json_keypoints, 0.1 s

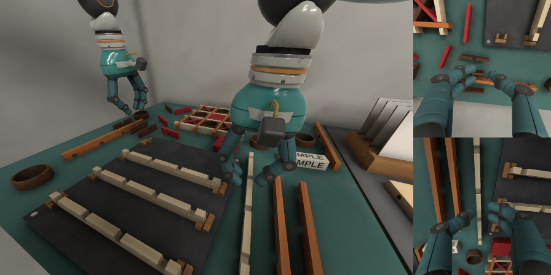R 386 -24 882, -1 5 -100, 8 100 4, 20, tips 0 -19 145, 12 18 146, -12 18 147. L 571 299 921, 7 -1 -100, -97 24 -7, 20, tips 0 19 145, 12 -18 147, -12 -18 147. Base. Head 10 30. Camera 197 15 1059, 85 15 -50, 17 -99 0
{"right": {"points": [387.1, -29.8, 1001.9, 384.7, -44.2, 881.1, 387.9, -4.4, 882.9], "thumb": [0.0, -19.0, 145.3], "index": [11.5, 18.0, 146.4], "middle": [-11.5, 18.0, 146.5]}, "left": {"points": [561.7, 300.0, 1040.5, 551.0, 303.9, 919.4, 590.1, 294.3, 922.3], "thumb": [0.0, 19.0, 145.5], "index": [11.5, -18.5, 146.7], "middle": [-11.5, -18.4, 146.8]}, "base": [0.0, 0.0, 0.000], "head": [0.170, 0.525]}

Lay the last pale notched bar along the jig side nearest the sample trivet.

{"right": {"points": [389.4, -33.9, 997.6, 386.4, -48.2, 876.8, 391.5, -8.3, 878.6], "thumb": [0.0, -19.0, 145.4], "index": [11.5, 18.1, 146.4], "middle": [-11.5, 18.2, 146.5]}, "left": {"points": [561.8, 300.3, 1040.4, 551.0, 304.2, 919.3, 590.3, 294.5, 922.3], "thumb": [0.0, 18.5, 144.9], "index": [11.5, -18.6, 146.3], "middle": [-11.5, -18.6, 146.4]}, "base": [0.1, 0.2, 0.000]}
